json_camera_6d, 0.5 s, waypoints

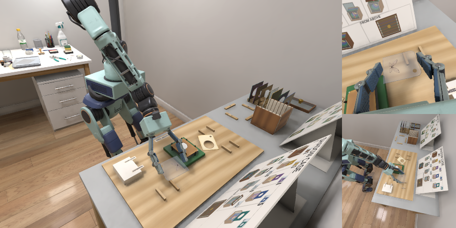R 4 174 670, 40 90 -18, -83 26 -50, 91. Base. Camera 1379, 5 -84 -54
{"arm": {"position": [0.004, 0.174, 0.670], "rotation": [0.401, -0.350, -0.847, -0.825, 0.263, -0.500], "gripper": 0.091}, "base": [0.000, 0.000, 0.000]}

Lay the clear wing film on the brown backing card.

{"arm": {"position": [0.020, 0.146, 0.704], "rotation": [0.605, -0.530, -0.594, -0.358, 0.485, -0.798], "gripper": 0.089}, "base": [0.000, 0.000, 0.000]}
